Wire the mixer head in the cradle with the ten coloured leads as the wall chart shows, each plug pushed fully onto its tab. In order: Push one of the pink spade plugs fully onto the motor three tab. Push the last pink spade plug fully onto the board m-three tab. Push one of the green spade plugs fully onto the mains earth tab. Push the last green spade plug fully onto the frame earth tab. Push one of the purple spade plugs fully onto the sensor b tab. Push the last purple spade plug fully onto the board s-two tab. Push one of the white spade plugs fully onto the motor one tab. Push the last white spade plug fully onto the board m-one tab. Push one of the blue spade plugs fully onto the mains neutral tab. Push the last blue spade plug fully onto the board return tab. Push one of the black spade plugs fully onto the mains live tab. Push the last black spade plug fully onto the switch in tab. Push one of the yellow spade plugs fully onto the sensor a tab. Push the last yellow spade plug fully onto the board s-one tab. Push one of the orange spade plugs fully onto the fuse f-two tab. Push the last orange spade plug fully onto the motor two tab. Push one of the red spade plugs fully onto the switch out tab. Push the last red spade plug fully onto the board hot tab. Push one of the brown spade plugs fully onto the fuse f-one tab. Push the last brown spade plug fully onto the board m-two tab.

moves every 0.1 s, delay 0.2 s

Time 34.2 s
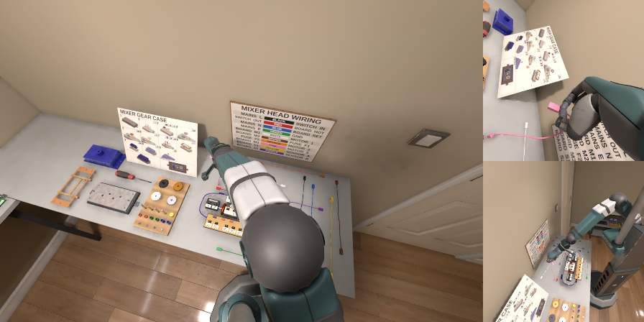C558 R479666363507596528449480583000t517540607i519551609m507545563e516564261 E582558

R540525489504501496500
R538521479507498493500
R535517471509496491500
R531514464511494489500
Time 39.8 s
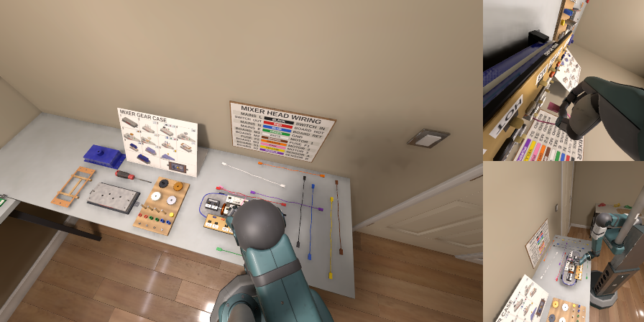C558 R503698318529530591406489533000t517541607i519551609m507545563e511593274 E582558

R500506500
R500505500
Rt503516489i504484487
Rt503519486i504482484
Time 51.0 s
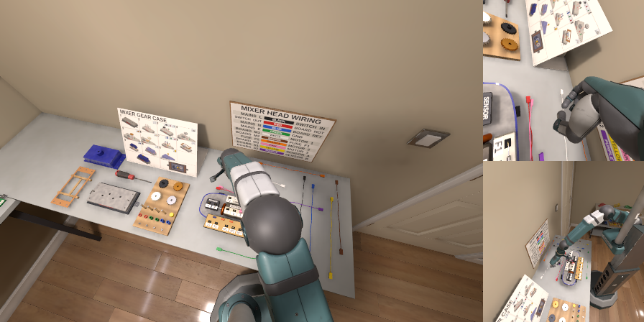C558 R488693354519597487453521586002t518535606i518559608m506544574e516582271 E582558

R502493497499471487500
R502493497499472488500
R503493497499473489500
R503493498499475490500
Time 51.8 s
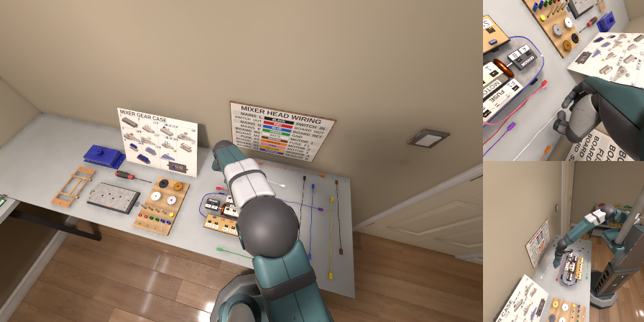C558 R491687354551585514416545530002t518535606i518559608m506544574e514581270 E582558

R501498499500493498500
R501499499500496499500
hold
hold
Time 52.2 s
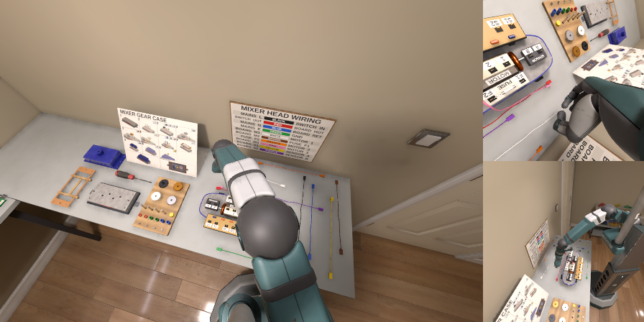C558 R491686354552583522415549517002t518535606i518559608m506544574e514580270 E582558

hold
Rt503502501i500503502m500500501
Rt524513502i498520509m499502517
Rt541529495i501555507m497527544
Rt542544482i505569495m496579544
Rt523551470i509561480m499599515
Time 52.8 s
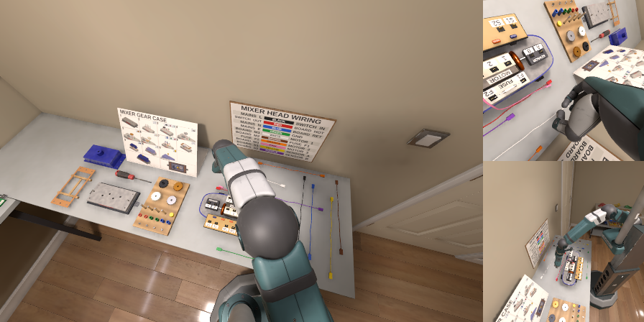C558 R492686354552582522415549517002t524537608i518565612m506543578e514580270 E582558

Rt497546469i509533481m501584483
Rt488529480m502541477
Rt491512492i502501498m501510491
Rt496499503i501494506m500479514
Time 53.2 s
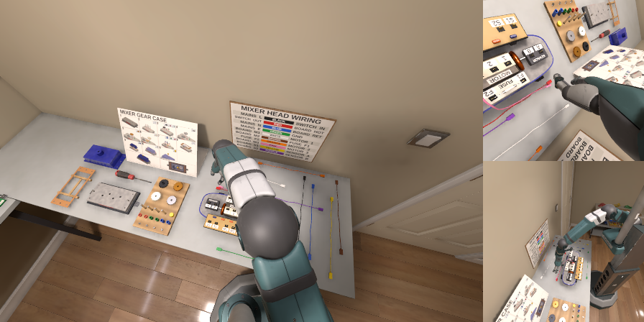C558 R492686354552582522415549517034t566591583i525639601m504639615e514580270 E582558

Rt495489512i502483514m500421518
Rt487481517i503478516m501394480
Rt479479515i502476515m501417445
Rm501464446
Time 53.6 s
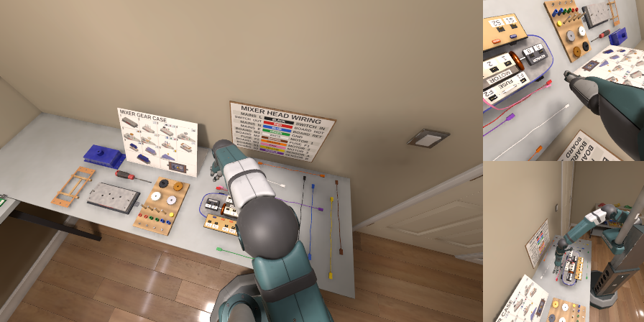C558 R492686354552582522415549517014t554600580i527635605m504623622e514580270 E582558

Rt489493503i500491505m500495474
Rt496497501i499496502m500500493
Rt499498502m500501495
R500505500t500498500
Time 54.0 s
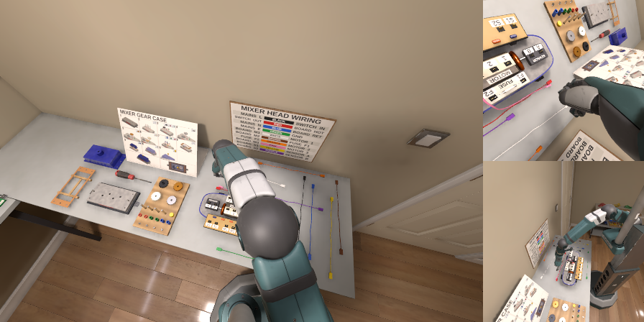C558 R492686354552582522415549517000t533580594i529612621m505540569e514580270 E582558

R500515499t500499500
R500527499m500500499
R499539498
R499545498
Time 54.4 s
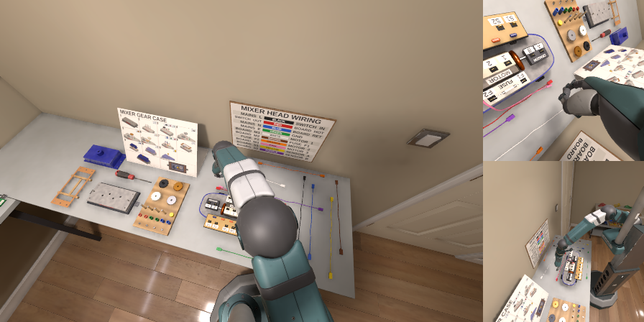C558 R492689354552582522415549517000t533578594i529610621m505541565e513582271 E582558

R499546498
R499541497
R499535497
R500526498
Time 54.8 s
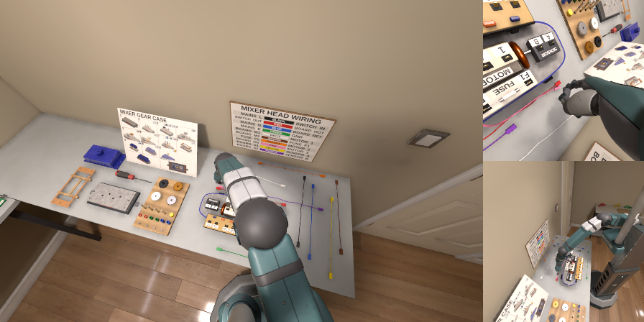C558 R492707353552582522415550517000t533578594i528610621m505540564e512594274 E582558

R500519499
R500511499
hold
R499500500
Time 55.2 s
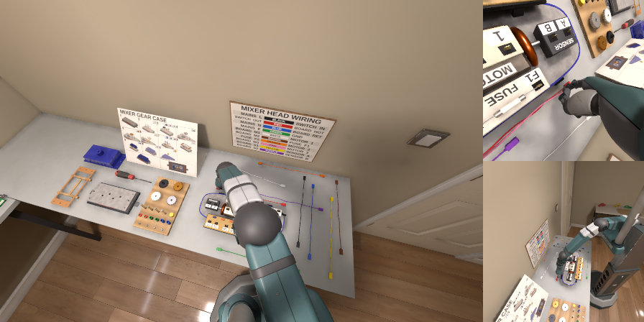C558 R491720352552582522415549517000t533578594i528610621m505540564e511604276 E582558

hold
hold
R501499503
R502500508
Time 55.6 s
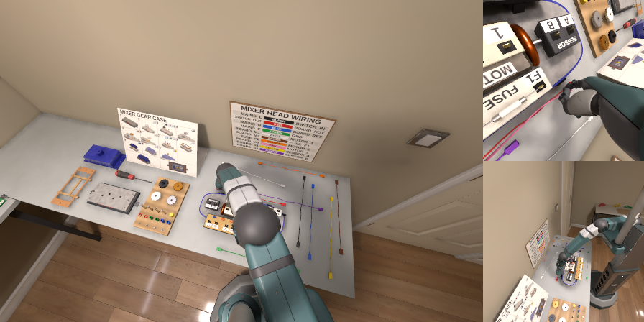C558 R491720352552582522415549517000t533578594i528610621m505540564e511604276 E582558

R504502512500501500500
R505504515
R506502518500502500500
R507500519500502500500
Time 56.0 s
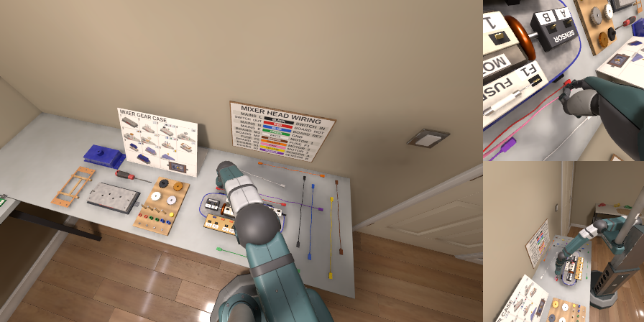C558 R492720355552582522415549517000t533578594i528610621m505540564e512607276 E582558

R506493514500502500500
R504487507
R501483501
R500482498
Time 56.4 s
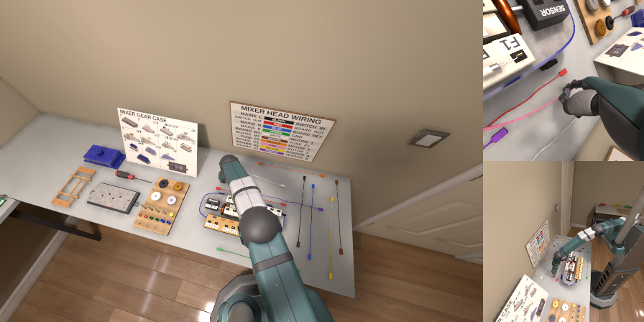C558 R495720362553582520415550520000t533578594i528610621m505540564e514616277 E582558

R500477499
R500471501501502501500
R499464501504509504500
R498462500508516508500
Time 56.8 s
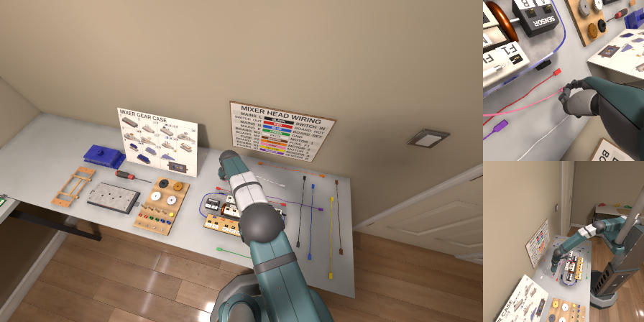C558 R495710363553582520415549520000t533578594i528610621m505540564e514605277 E582558

R497471498510521512500
R496483497511523514500
R496490497511523516500
R496491497511522518500
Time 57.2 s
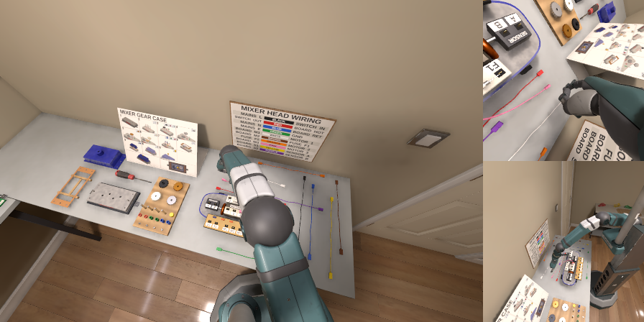C558 R494698363547586518417537542000t533578594i528610621m505540564e515591275 E582558

R496490496511522519500
R496490496510521520500
R497492496509518519500
R498494496508515517500
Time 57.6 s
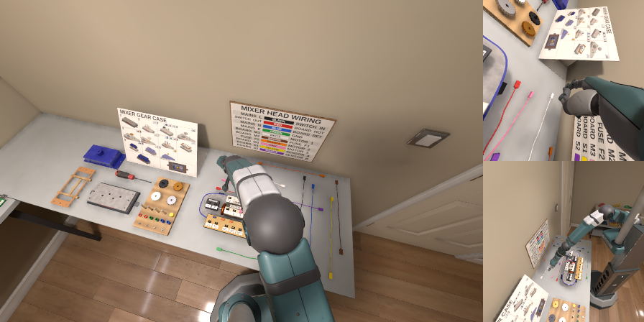C558 R491693361527594520433503574000t533578594i528610621m505540564e517579271 E582558

R498495497506511513500
R499497498504507509500
R499498499502503505500
hold
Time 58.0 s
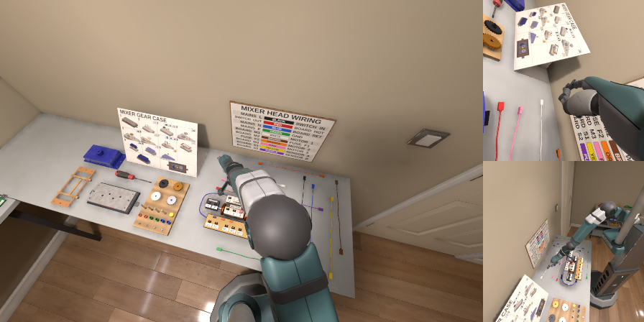C558 R489691360511596526450483585000t533578594i528610621m505540564e517577270 E582558

R500500500500500500500
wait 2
Rt500493508i498499501
Rt497473523i494498502m500501503
Rt490438532i490497503m501502507
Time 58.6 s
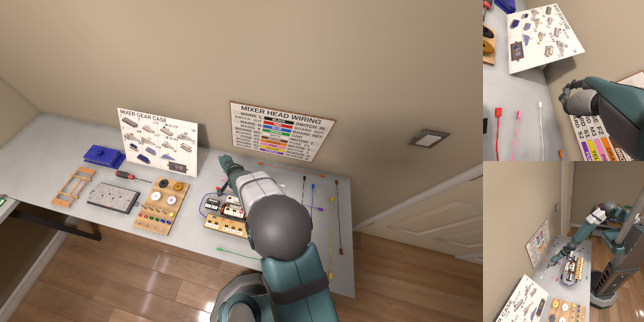C558 R489691360508596527453480586000t533578594i528610621m505540564e518577269 E582558

Rt487425522i491496502m501501507
Rt486436507i493496501m501501506
Rt490461496m500502504
Rm500502503
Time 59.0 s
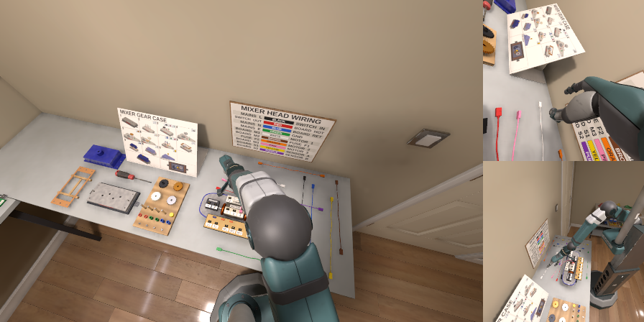C558 R489691360508596527453480586033t525526627i519608623m506542570e518577269 E582558

Ri499503499
hold
hold
hold
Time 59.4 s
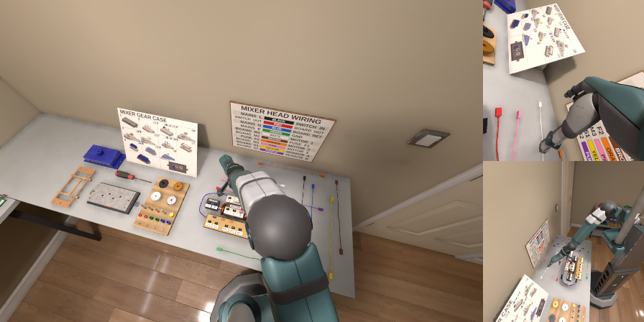C558 R489691360508596527453480586070t516488623i516602625m506544574e518577269 E582558

hold
R500504501498503503500t500514502i500493502
R500509502496507507500t500517500i500489502
R500516502494511511500t500515498i500489501
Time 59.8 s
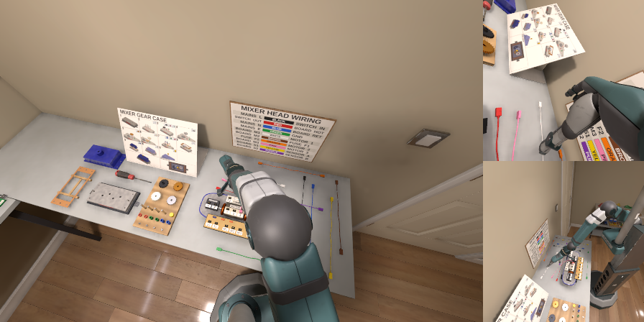C558 R489691360508596527454480586072t515488623i515606624m506544574e518577269 E582558

R500521503492515514500t500510492i500488496
R500524504490518516500t500512485i499490491
R500526504489520517500t500510486i500487483
R500527503490520517500t501512490i501489486
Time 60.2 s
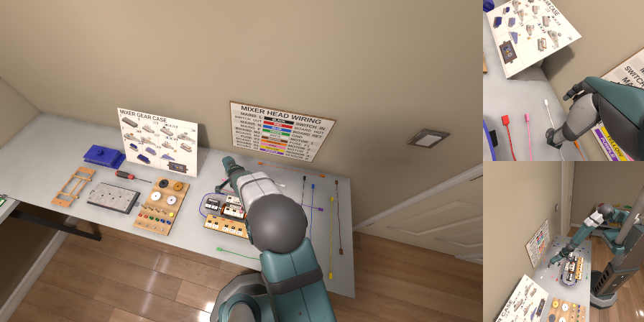C558 R488698361495599516474483595044t516507619i515589624m506544574e518582272 E582558

R499526503491520517500t502515495i502490491
R499524503492519515500t502515498i502490497
R500521502492516513500t501510499i501488499
R501517502494514510500t500504500i501488500
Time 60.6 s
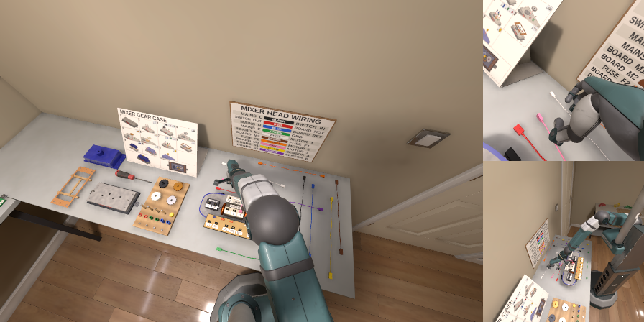C558 R487710362473596506506495600020t517524607i517575608m506544574e518592275 E582558

R501514501495511508500t500501500i501490501
R500510501496508506500t500503500i501495500
R500507501498506504500t500501499i501497499
R500504500499503502500t501507496i502489494m500500498
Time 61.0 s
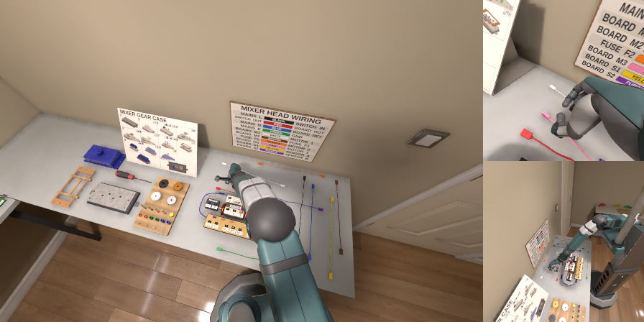C558 R487717362461592504525507597007t518531607i518561608m506544574e518600277 E582558

Rt500502500i500499500m500499500
Rt501506498i501494498m500500499
Rt500499502i499505503m500500501
R500500500
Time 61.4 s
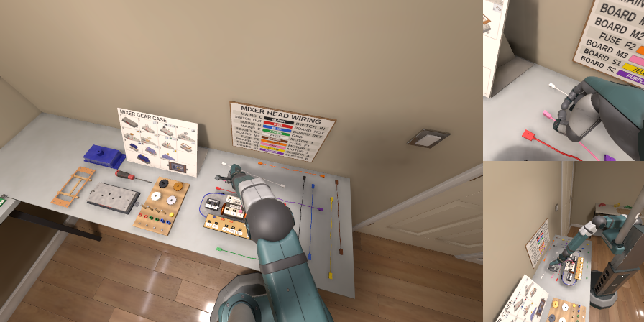C558 R487718363459591504528509595000t518536605i519556606m506543574e518602277 E582558

R499506501
R497513501
R495520502500499500500
R494523502
